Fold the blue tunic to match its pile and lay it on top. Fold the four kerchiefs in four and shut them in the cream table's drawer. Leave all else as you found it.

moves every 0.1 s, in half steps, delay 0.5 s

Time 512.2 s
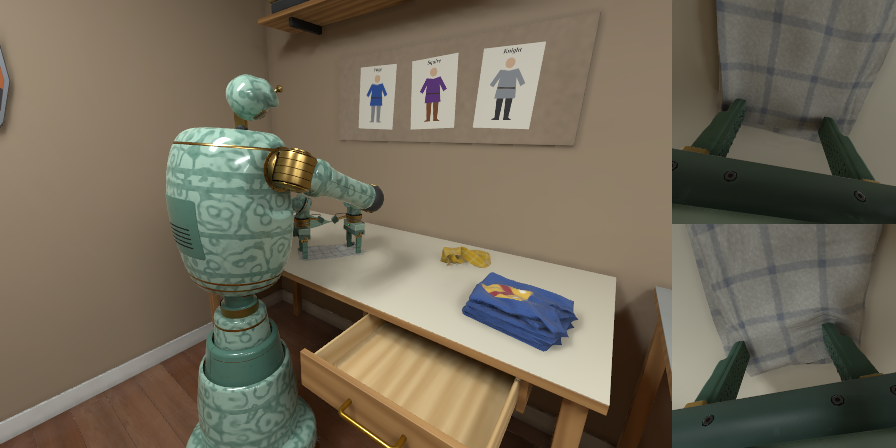C517 R516632581499600501457499590075e525560511 L462632567500600501525501403075e397587596

R498468498502502500504 L500468502500500500494
R497454495500506500500 L503452505498504498500
R493450491500510502500 L505448507498510498500
R490462488501522504500 L510464514499520496500
R486482484501532504500 L516482516497526494500
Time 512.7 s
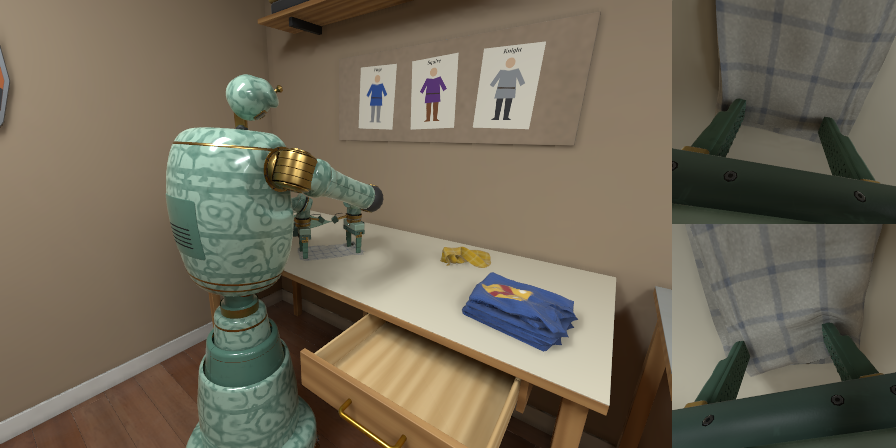C517 R516631581500600501457499590072e526559511 L462631567499600500526501403072e397586596

R484490482501534504500 L518490517495530493500e495508495
R484490484501534504497 L516492516495532493496e495510493
R484490484501536504500 L516492516497532494500e497508494
R484492484501536506500 L518490519497530494495
R484492484501534506500 L518490517495530493500
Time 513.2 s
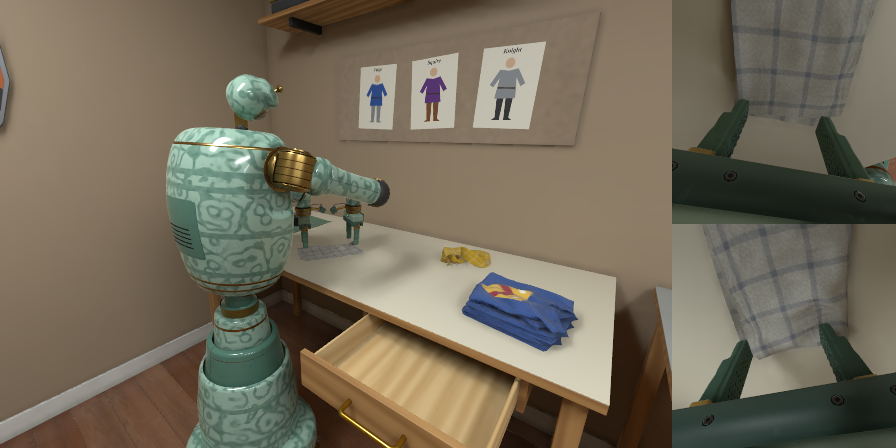C517 R514621579498600503472497596069e531554507 L465621570503600499512498401069e399580601

R484492482501534504497 L516492516495532491500
R484490482501536504500 L516492516497532492500
R484490484501536504500 L516490516497530492494
R484490484501536504500 L518490517497530492500
R484490484501536506497 L518490517495532493500
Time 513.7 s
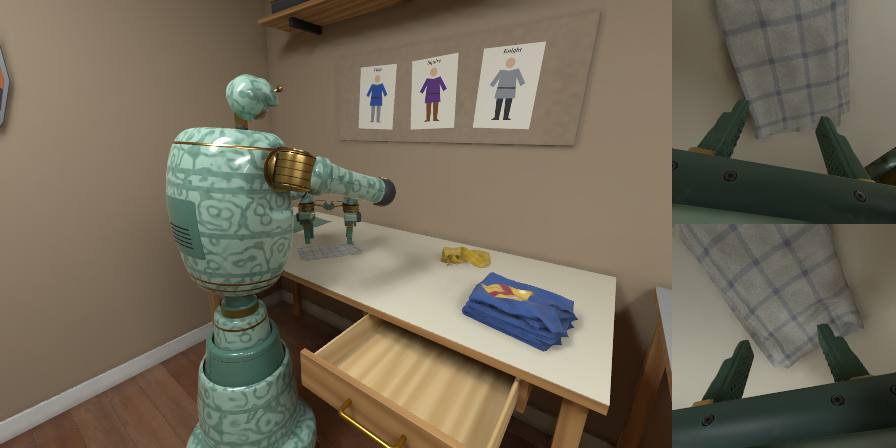C517 R511619575495600506502494600066e534553504 L469619575507600493485494401069e398582600

R484490482501534506500 L516490516495532493500e511502495
R484492482501534504500 L516490514497532492497
R484492484501536504500 L516490516497532492500
R484490484501536504497 L516490516497530494500
R484490484501534504500 L514492516497530494500
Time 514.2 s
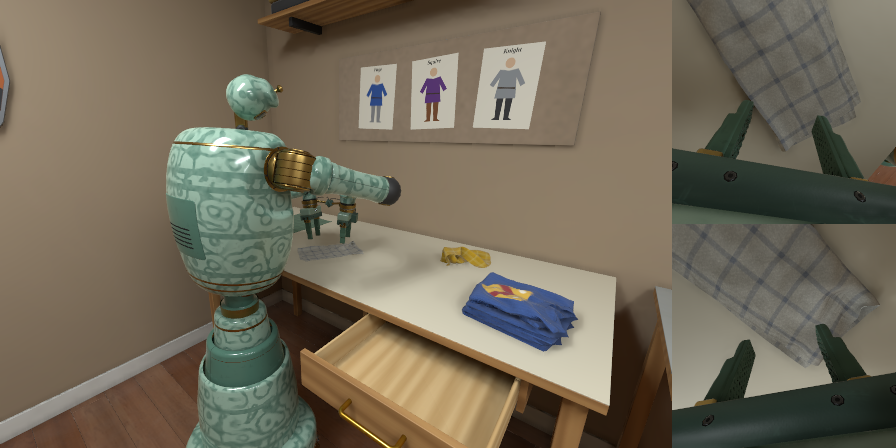C517 R506617570494599509536493593060e537551499 L474617579511598487456493411061e399582600

R486490484501534504500 L516490516495532491500
R486490484501536506500 L516490516495532491500
R484490484501536506497 L514490516497530494496
R484492482501534504500 L514490516497530494500e521496495
R486492482501534504500 L516490516497530492500
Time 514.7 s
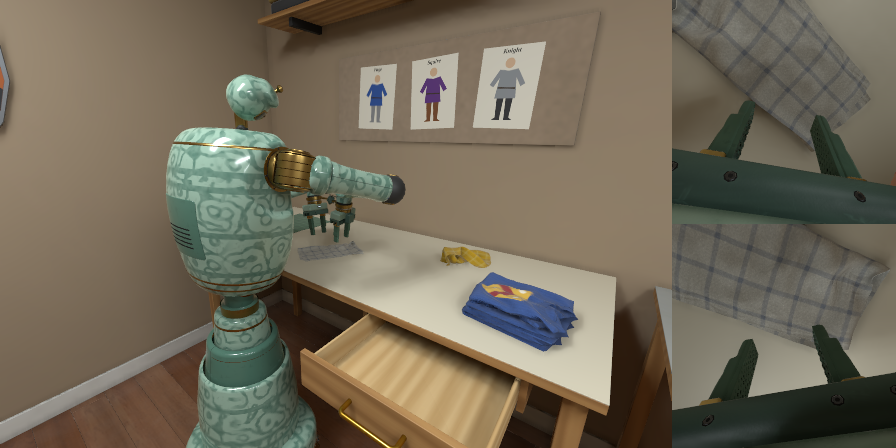C517 R502614565493599513565494576057e539550495 L479614584512597479430493429058e402581599

R486490484501536504500 L516490516497530492500
R486490484501534504500 L514490516497530494500
R488492486501528504500 L510492512497524494500
R491494491500520502500 L507494509499516496497
R495498495500510500500 L503496505498510498497
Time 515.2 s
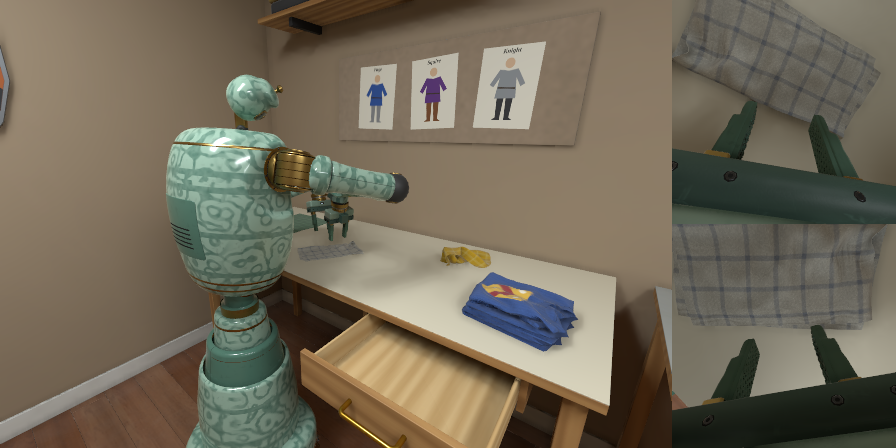C517 R498612561494598517587497549054e541548492 L483612589511595471412496453054e407580599

hold
hold
hold
hold
hold
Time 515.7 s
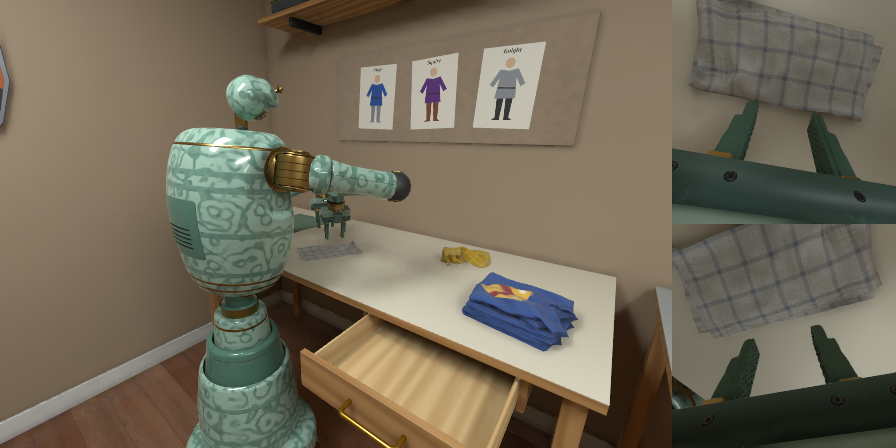C517 R495610558496598520597499525054e542546491 L486610592508594466403499475051e412577598

R499510504502498502500 L501512496500498500500
R497526510 L501528490
R496540518504496503500 L502542484498496500500
R495552523506496503500 L503552482498494498500
R495556523506496501500 L503558482498496498500e497534465
R495554520506496501500 L503556482
R496546514 L502546484500498500500
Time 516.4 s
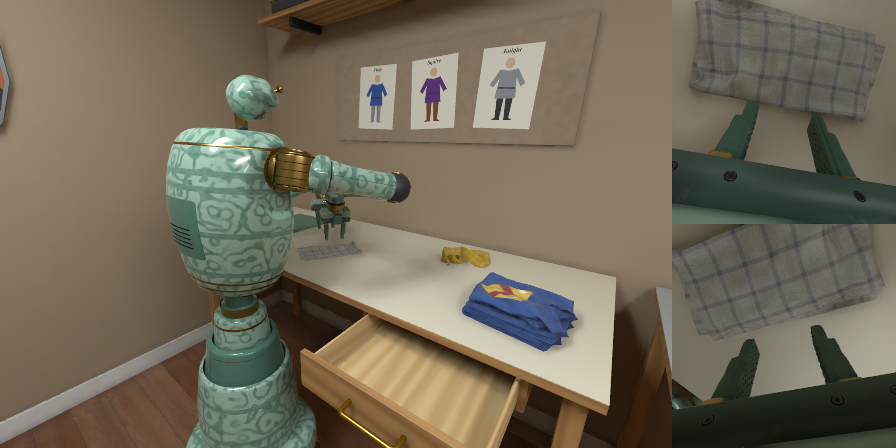C517 R495612558495598521597500526054e542547490 L486612592509594466403500474051e412577598

R497534508 L502532488
R497516504 L501514494
R500504500 L500504498
hold
hold
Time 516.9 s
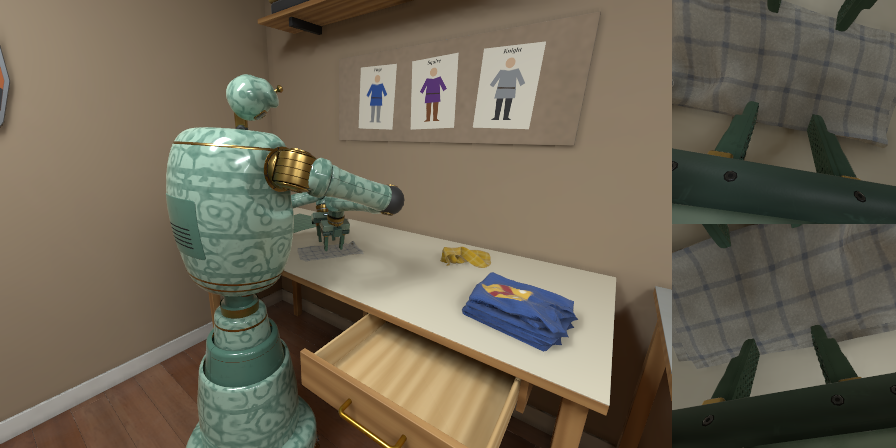C517 R494627564492597524596500529054e537559492 L487627587511593465404500471051e412586589

hold
R498502500 L498502500
R498504500 L498504500
R500506500 L498506500
R500506500 L500506500
R500504498 L500506498
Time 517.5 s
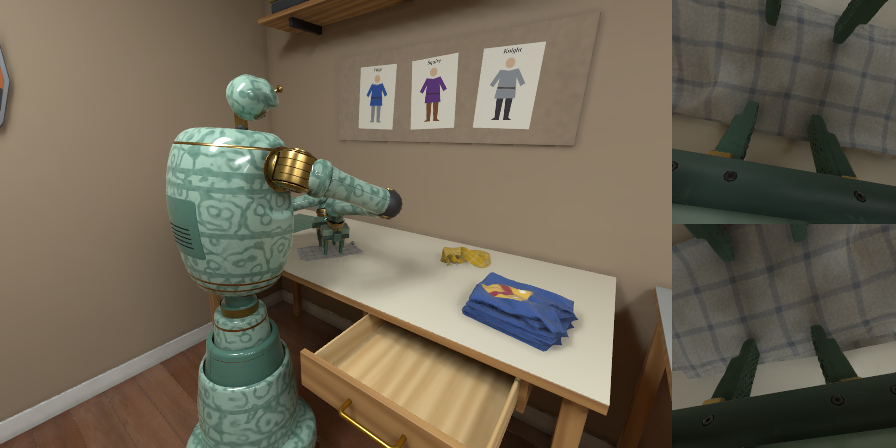C517 R494630565492597525596500529054e537560493 L488630586511593465404500471051e412587588

R500504498 L500504498
R500506500500500500497 L500504500
R500506500 L500506500
R500508500 L500508500
R498506500500500500493 L498506500500500500493
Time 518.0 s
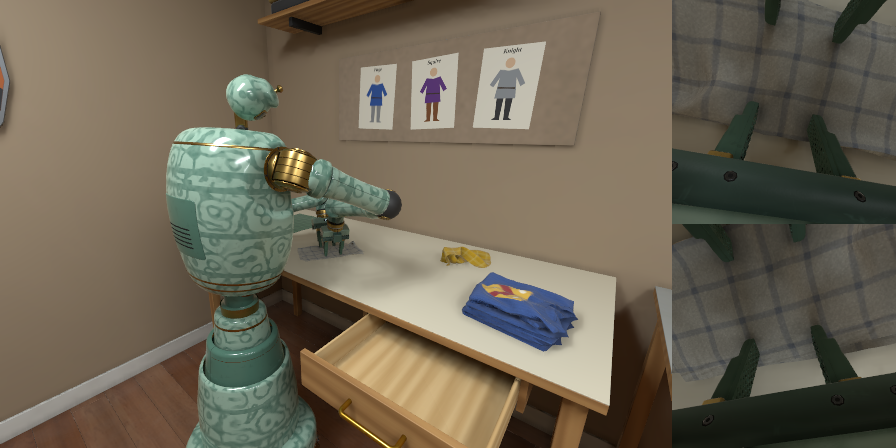C517 R494631565492597525596500529054e536561492 L488631586511593465404500471051e412587587

hold
hold
R500506498
R500506498498500502493 L500506500500500500493
hold
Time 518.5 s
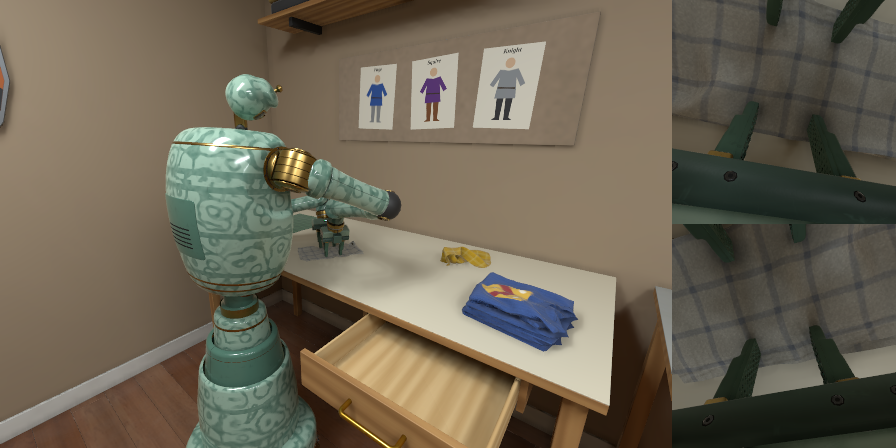C517 R494632565493597525596500529044e536562493 L488632586511593465404500471051e412587587

R500506500500500500493 L500506500500500502493
hold
R500506498500500500493 L498504500500500500492
hold
R498506498498500500492 L498506500500500500493
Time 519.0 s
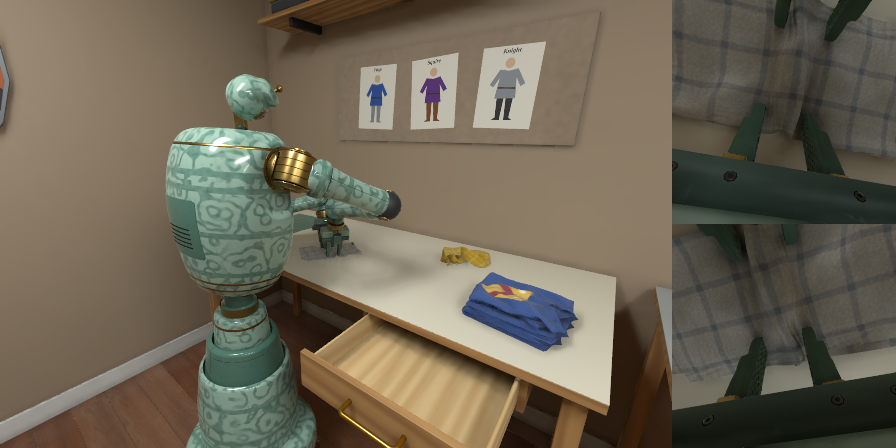C517 R494632565492597524596500529037e536561493 L488632586511593465404501471037e412587587

hold
R500506500500500500494 L498506500500500502494
hold
R500506498500500502494 L498506500502500500495
R500506500498500502494 L498506500502500500495
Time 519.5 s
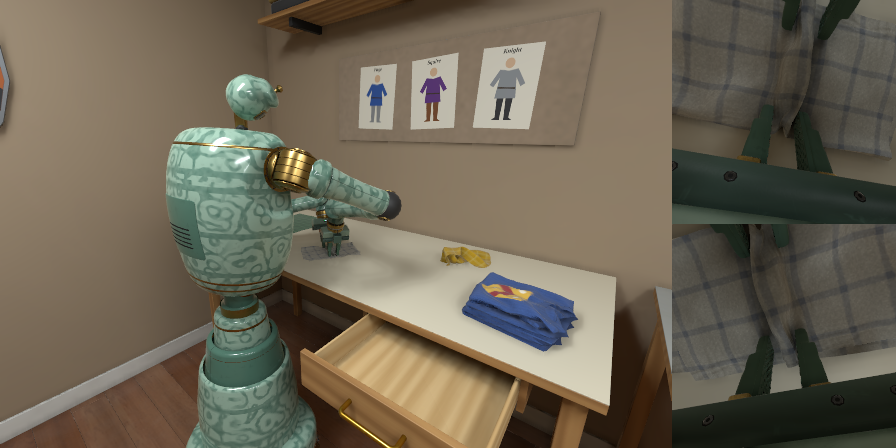C517 R494632565492597525596500529024e536562492 L488632586511593464404500471023e412587587

hold
R498506498 L498506500500500502500
R498506498500500500500
hold
hold
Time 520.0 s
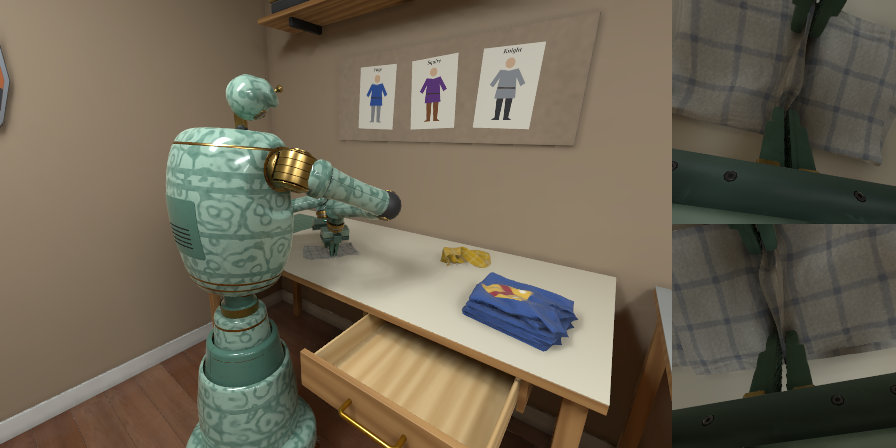C517 R494632565492597525596500529007e536562492 L488632586512593465404501471003e411587587

hold
hold
hold
hold
hold
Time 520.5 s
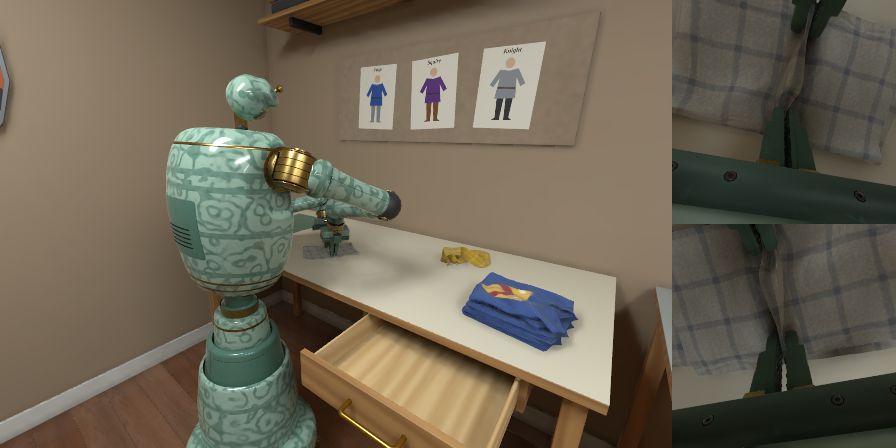C517 R494632565492597525596500529007e536562492 L488632586511593465404500471003e412587587

hold
hold
hold
hold
hold
hold
hold
R498508498
hold
R498506498
hold
hold
hold
hold
hold
hold
hold
hold
hold
hold
hold
hold
hold
hold
hold
R498508498
hold
R498506498
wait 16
R498496498 L498496500
R498482498 L498482500498500500500
R500464500 L500462500
R500450500 L498450500496502499500
R500448500 L498448500
R498448500 L500446500496500499500
R498446500 L500446500496500499500
R498448500500502500500 L498448500496500499500
R500458500 L498458500496500499500
